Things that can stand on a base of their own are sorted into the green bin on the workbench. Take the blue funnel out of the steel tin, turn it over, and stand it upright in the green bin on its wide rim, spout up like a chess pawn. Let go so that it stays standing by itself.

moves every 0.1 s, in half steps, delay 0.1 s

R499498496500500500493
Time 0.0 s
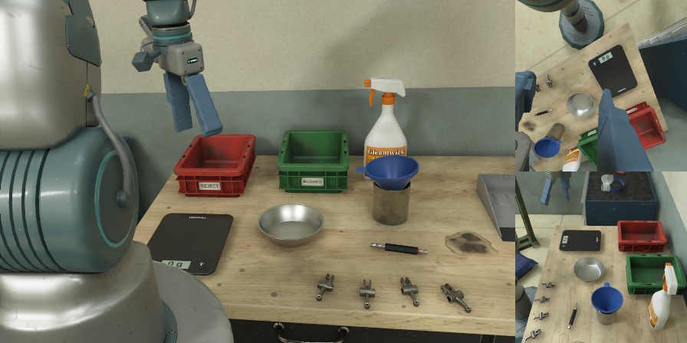C526 R465578449500600499440501580090e458455375

R520502499
R553510503500500500486
R586516507502500500500
R602520509504500501492
R606522509504500501500
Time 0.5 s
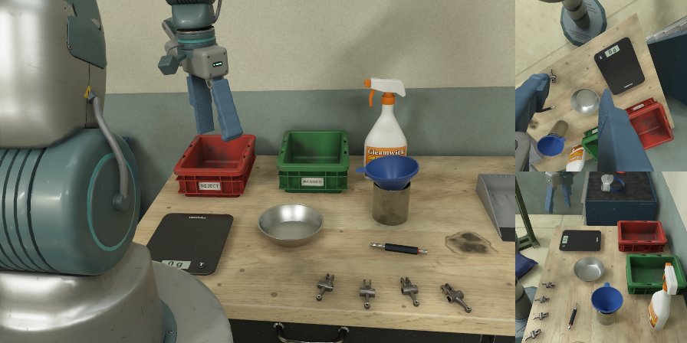C526 R477581450500600500440500580072e462456378

R606522509504500501493
R606522511506500501500
R606522511508500501493
R606522509510500501500
R606522511510500501492
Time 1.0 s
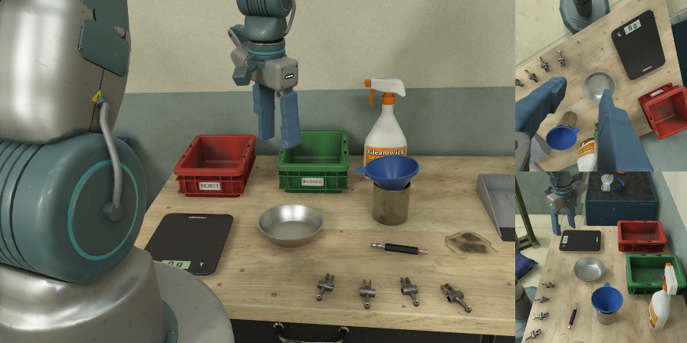C526 R502587453497600504440495580055e475461384

R606524511508500501500
R604524511508500503493
R604524511510500503500
R604524513512500502493
R604526513512500502500
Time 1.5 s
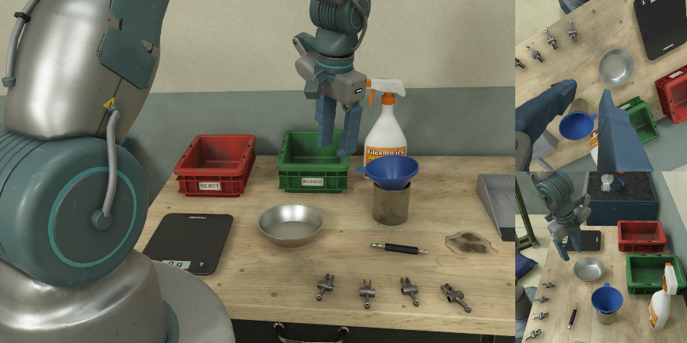C526 R533594457493599513440485579036e491470389

R602528513513500504496
R602528513513500504500
R603528515515500504500
R601530517517500506500
R595532518519500508500
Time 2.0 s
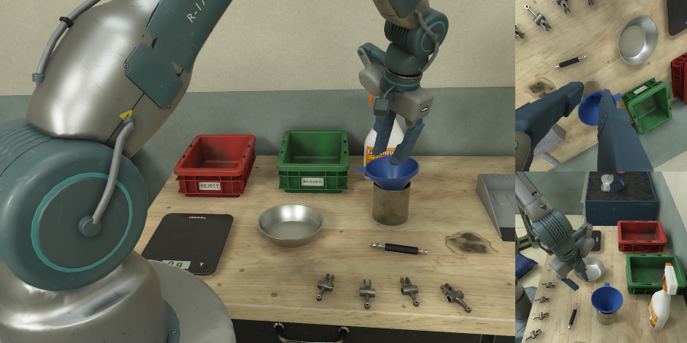C526 R557601461488597523441475577030e510483391

R581536518521500509500
R563538520521500507500
R538528515517500506500
hold
hold
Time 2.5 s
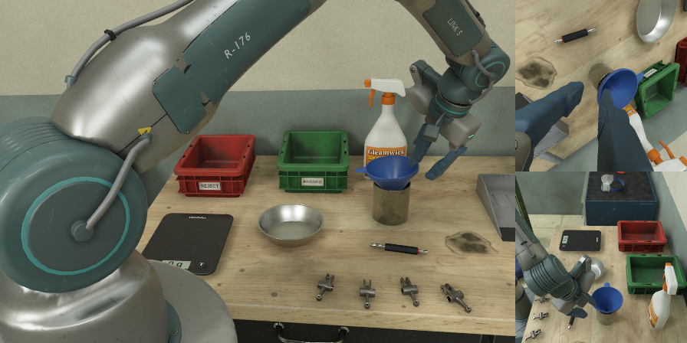C526 R577611466480590538443458571030e525501392

hold
hold
hold
R496498499
hold
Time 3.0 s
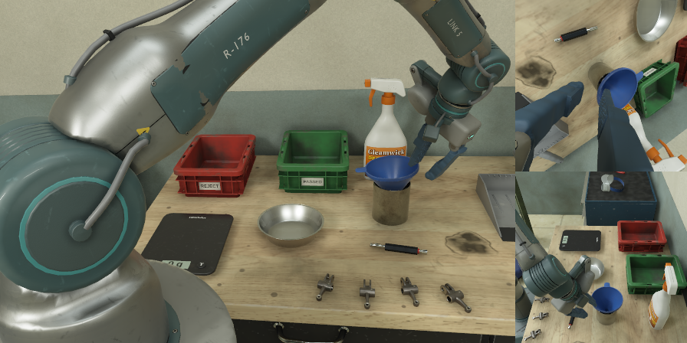C526 R577611467481590539443457571030e525501392

hold
hold
R498500500
R491514511500498500500
R483532524500496500500
R481546529
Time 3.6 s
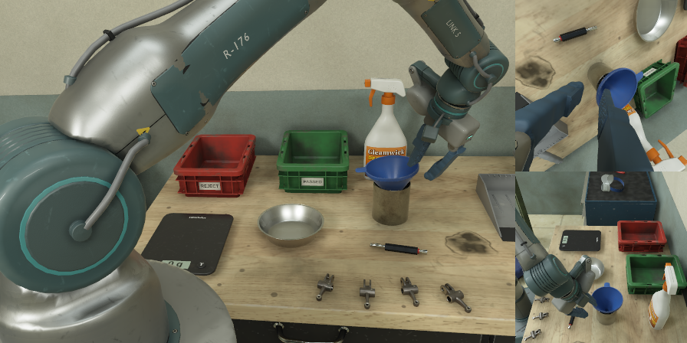C526 R576611467481590539443457571030e525502392

R485548524500498502500
R490540513
R495530507500500500500
R498514500
hold
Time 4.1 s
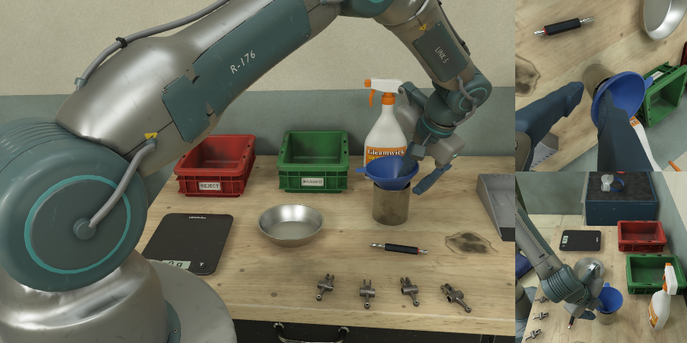C526 R573623473479590538442457569030e526511397

hold
hold
R498496498500500500470
hold
hold
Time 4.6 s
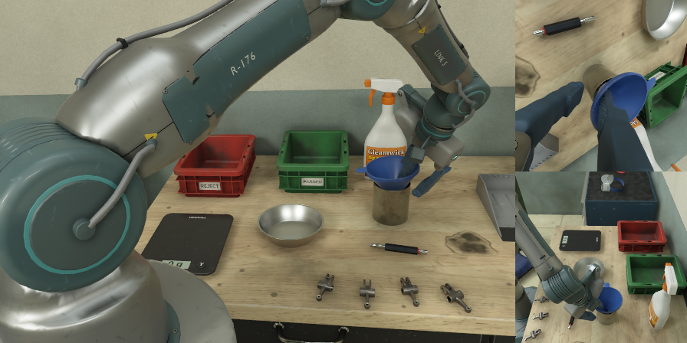C526 R573624473479590538442457570030e527511397

hold
hold
hold
hold
hold
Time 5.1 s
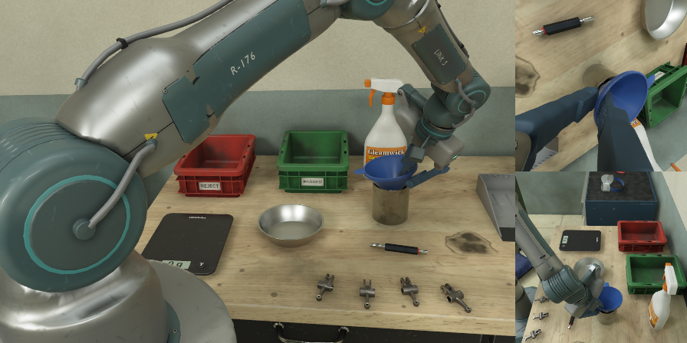C526 R573624473479590538442457570007e527511397

hold
hold
hold
R500470498
R500436498500500502500
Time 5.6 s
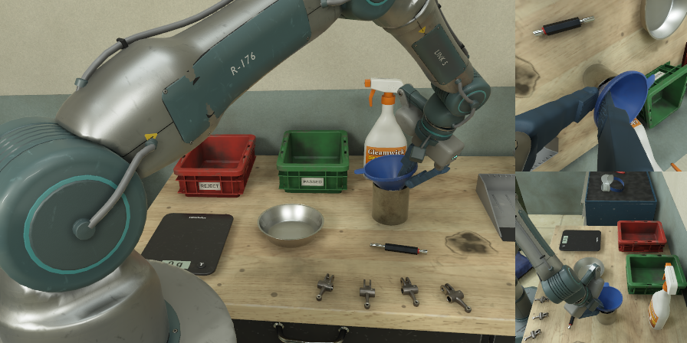C526 R573624473479590538442457570007e527511397

R500392498503500508500
R500364498506498515500
R502336498506498517500
R500356498506500517500
R500522498
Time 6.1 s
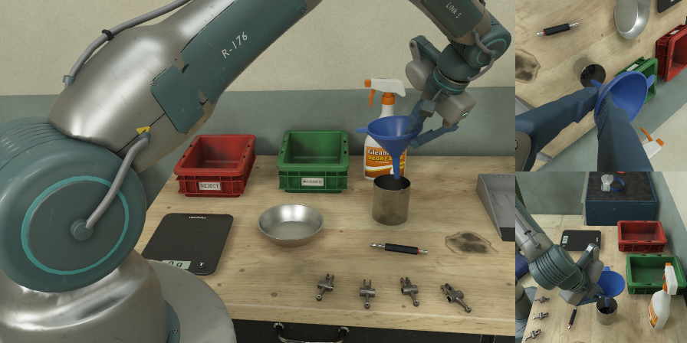C526 R573596473472587540446451568006e524500392

R498672498
R498564502
R500366500502500500500
R495432493
R489630489
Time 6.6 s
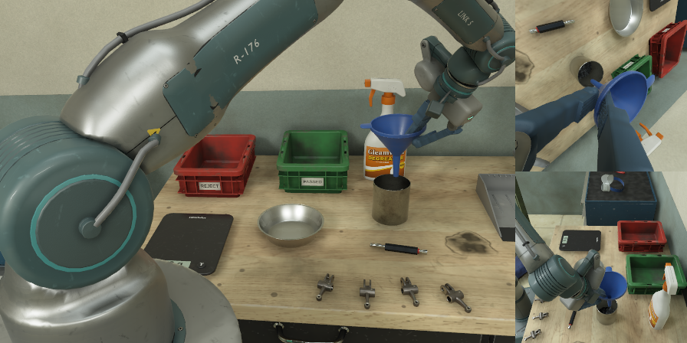C526 R575594474468585543449447567006e525501391

R498566502
R507350505
R497298494
R484410488
hold
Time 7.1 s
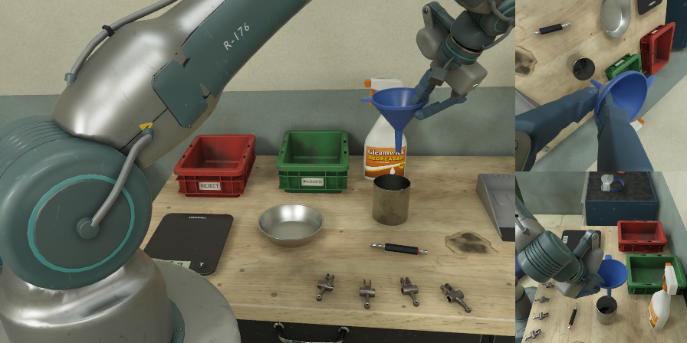C526 R574582473469585542448447567006e523495390

R505510505
hold
hold
R495492495
R495494495
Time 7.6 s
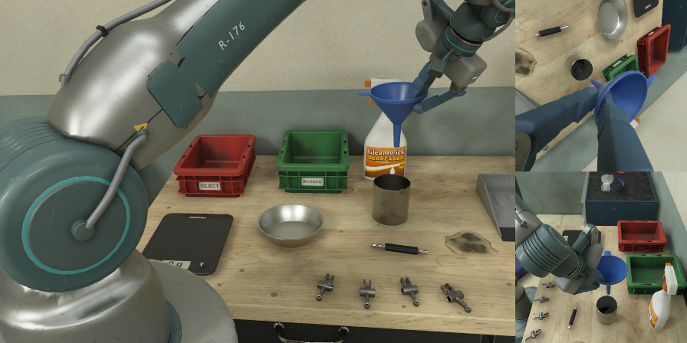C526 R574582473468585542448447567006e523496390

hold
hold
hold
R489498505493490491500
R480498515484478484500
R473498524479472478500
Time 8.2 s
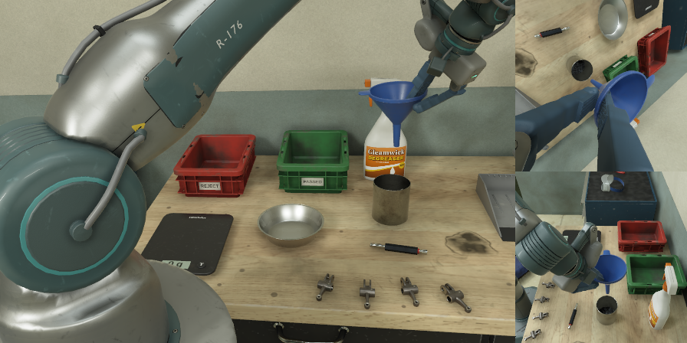C526 R573582473468586540446449567006e522496391

R473500524481472478500
R474500519483472478500
R474502515481474480500
R472504516481474480500
R470506516481474480500
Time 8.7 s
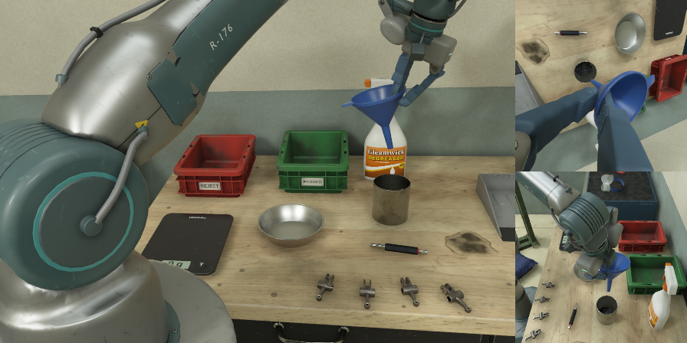C526 R567582479479596517423472557006e516499400

R470506514481472478500
R471504512481474480500
R481502506488484487500
hold
hold
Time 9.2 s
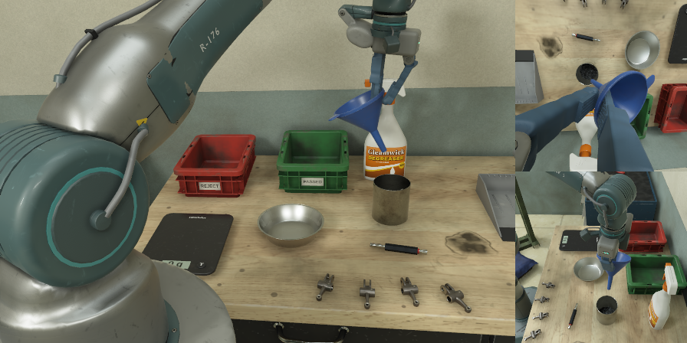C526 R560584483493600498409494541006e508502409

hold
hold
hold
R499500496
R501500496
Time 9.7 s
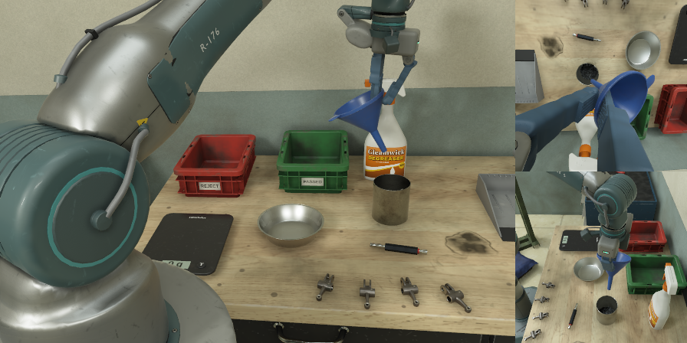C526 R560584483493600499409494541006e508502409

R501500496
hold
hold
hold
R473498479498496498500
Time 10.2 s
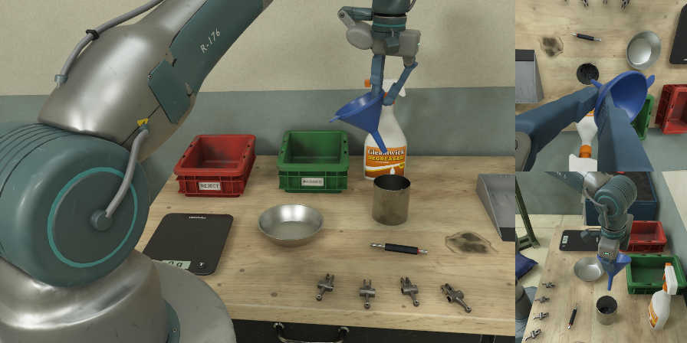C526 R560585483493600499409494541006e509502409

R445502461495492495500
R420506444490484487500
R413514436484478482500
R413524436479474480500
R416530438479472480500
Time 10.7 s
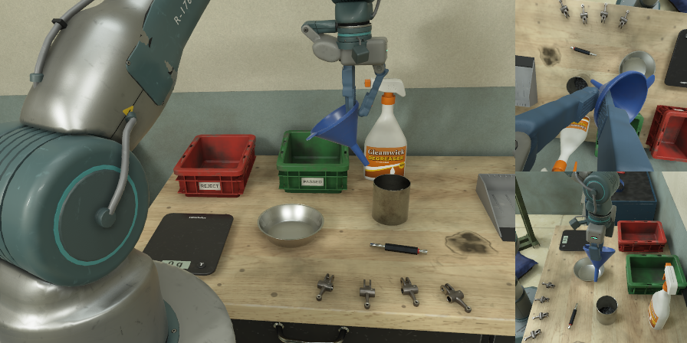C526 R544588472504599490405507529006e498487404

R415536436479472480500
R415540436479472478500
R417546438479472478500
R420548442479472480500
R424552443479472480500
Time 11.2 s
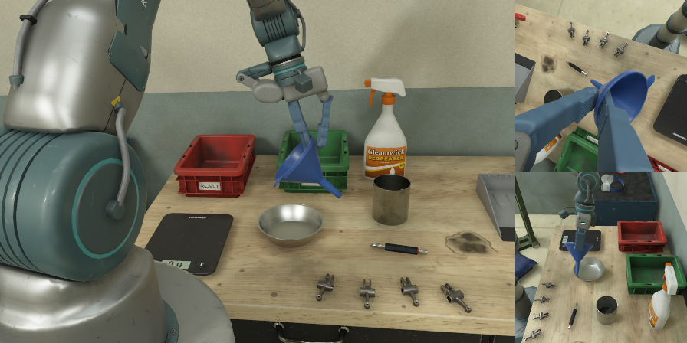C526 R523599457527593476404529501006e481477404

R428554445479472480500
R433558448479474480500
R438560454479474480500
R444564459481474480500
R449568462482476482500
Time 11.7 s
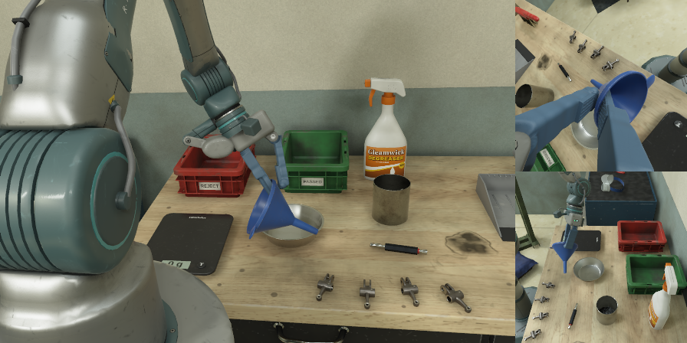C526 R505614445551581470414543472006e466481412

R459570467488484487500
R469566476495492495500
R482552484
R491538489
R497518494
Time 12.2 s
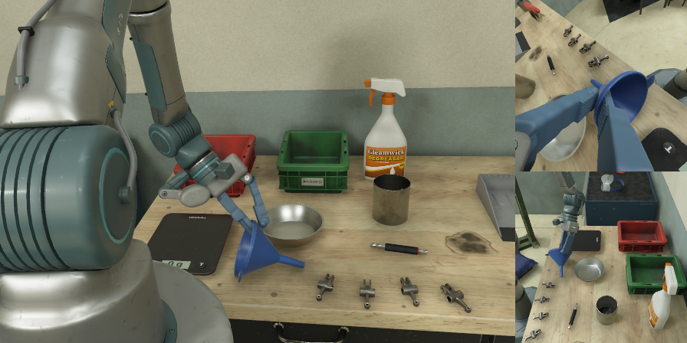C526 R497631439560574470422547460006e457494422

R498506496
hold
hold
R500504498500500502530
hold
hold
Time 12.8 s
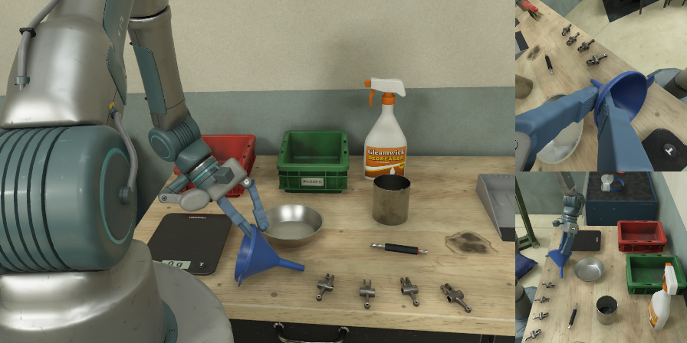C526 R497632439560574470422548460007e457496424

hold
hold
hold
R488488500
R470470506
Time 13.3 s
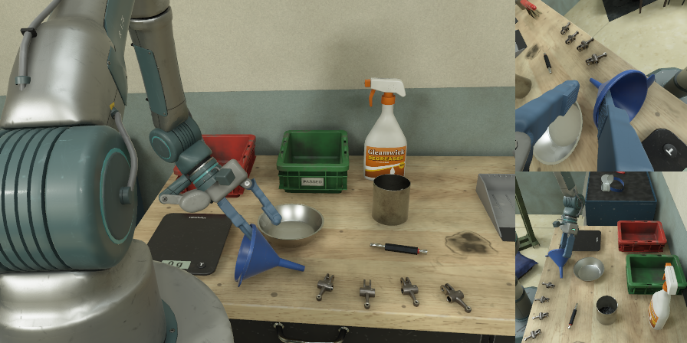C526 R497633439560574470421547460036e457497424

R459458511499496504500
R461458511498492512500
R473466508497486523500
R484474504496482529500
R494480501494480533500
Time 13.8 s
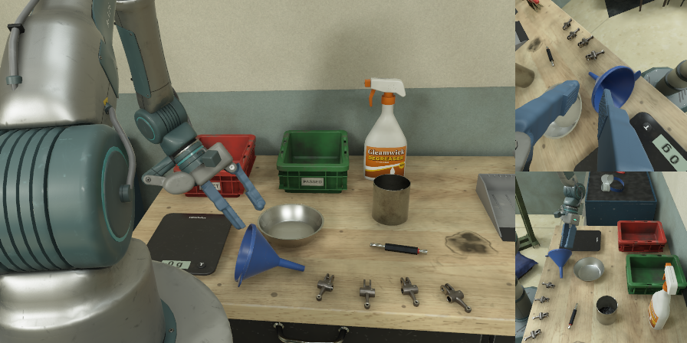C526 R489625441557577471421542456036e453488418

R498482500494480533500
R502482498496480533500
R502482498498482534500
R505482495500482534500
R509484493500482534500
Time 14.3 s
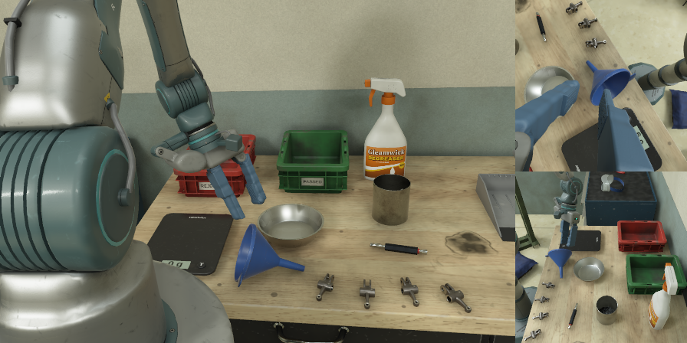C526 R488621442534591476422514439036e461479410

R511484493500482532500
R513484494502482532500
R515486492504482532500
R517486490504482530500
R519488490504482530500
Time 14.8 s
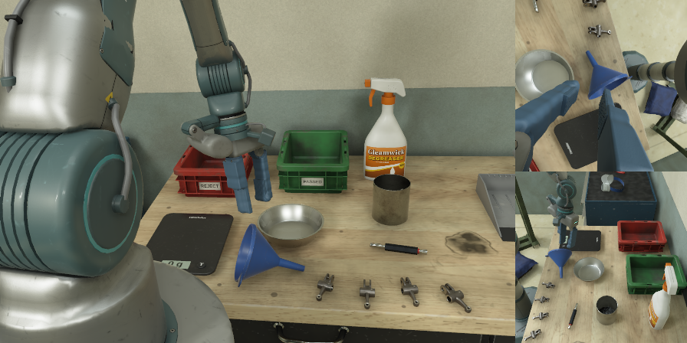C526 R491617441509598481432492427036e472474403

R519490490504482532500
R521492489506482531500
R523492487508482531500
R525494487510482533500
R527494487510480533500
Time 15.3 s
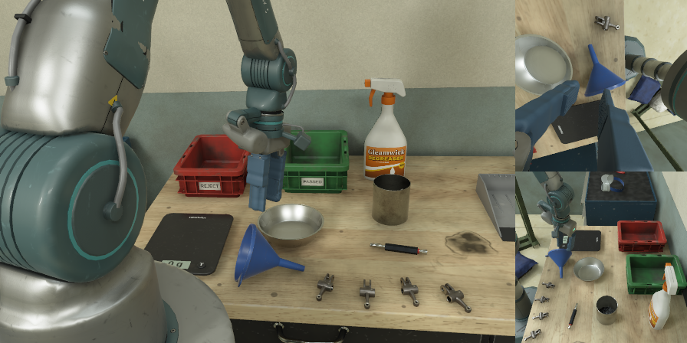C526 R496615439484598486448479417036e484474399

R527498487512480533500
R525500487512480531500
R524506485514482530500
R526508485514482530500
R524512485516482532500
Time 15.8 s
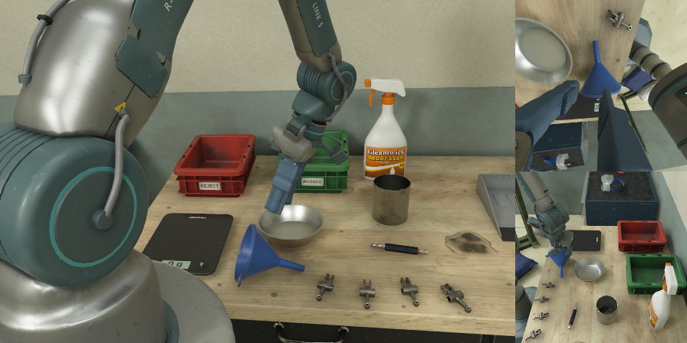C526 R502615436461591490468476408036e498480397

R522516485516482530500
R520522485518482530500
R517528488518482530500
R513536488520482528500
R509542489521482526500
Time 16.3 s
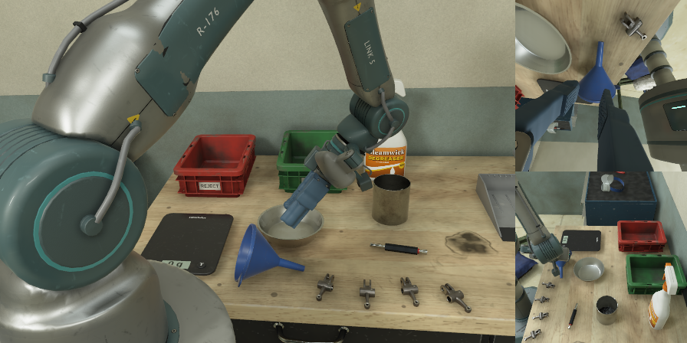C526 R508620433438578495489484402036e513493398

R503550490519484522500
R497560492514490516500
R494550497507494509500
R496526497
R498504498502500500500
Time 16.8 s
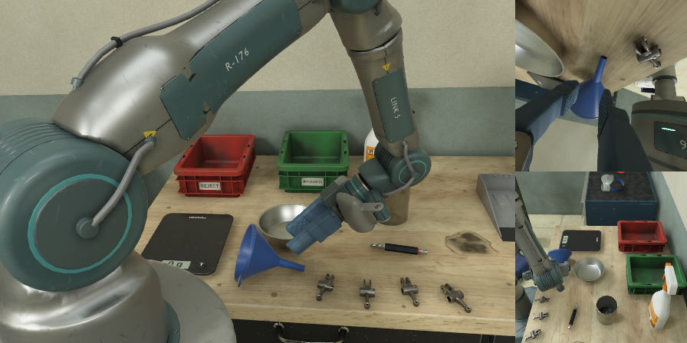C526 R510634432423564496504499400036e524511401

hold
R500496498
R494506499500500500489
R484520500
R478536501500498500500
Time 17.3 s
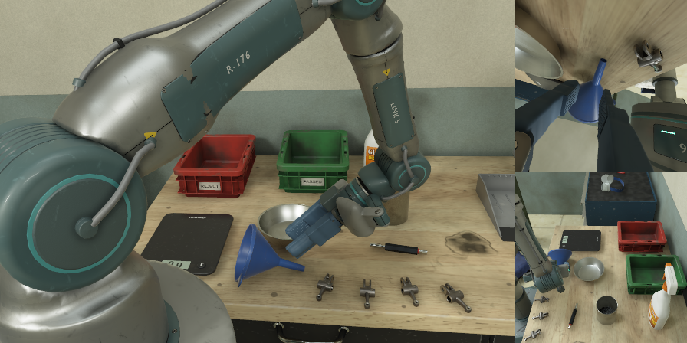C526 R509635431423564497504500400036e524512401

R478546499
R484544498
R492534497
R498520496
hold
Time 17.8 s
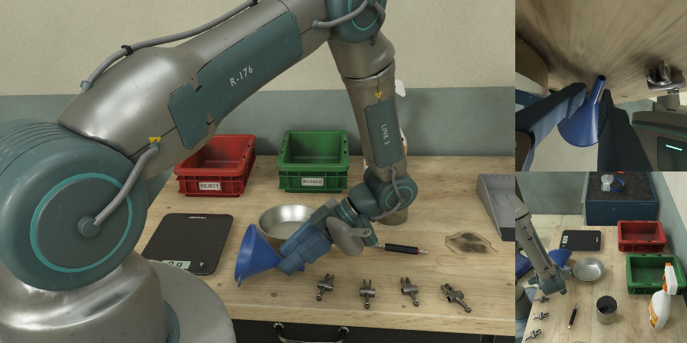C526 R505646432423564496505500400025e524520404

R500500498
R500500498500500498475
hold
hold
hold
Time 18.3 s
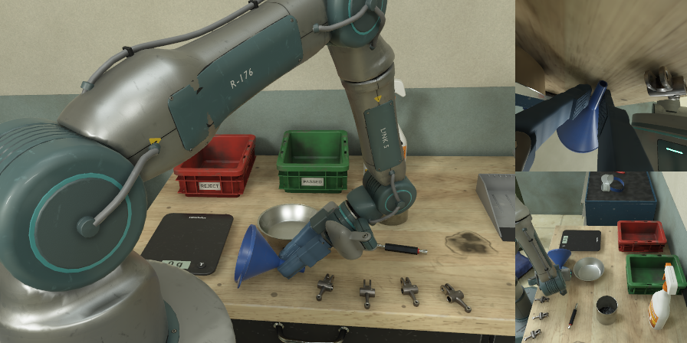C526 R505647432423564496505500400017e524521405

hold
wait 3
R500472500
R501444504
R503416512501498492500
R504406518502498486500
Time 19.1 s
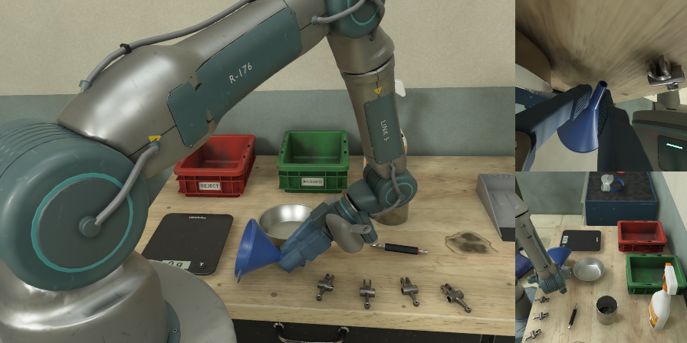C526 R505644432424564496505500400017e523516404

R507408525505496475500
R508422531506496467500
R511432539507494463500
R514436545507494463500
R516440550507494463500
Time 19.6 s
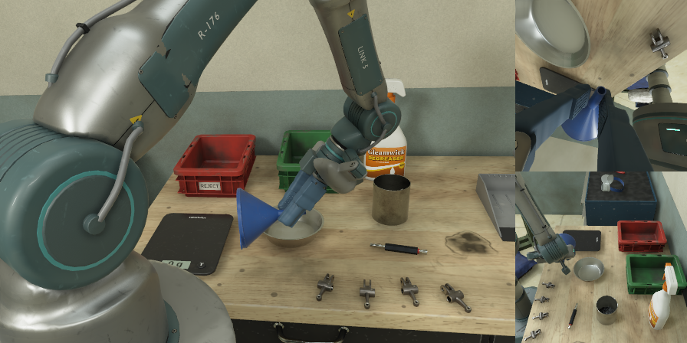C526 R508621440441581497509502400019e509491400

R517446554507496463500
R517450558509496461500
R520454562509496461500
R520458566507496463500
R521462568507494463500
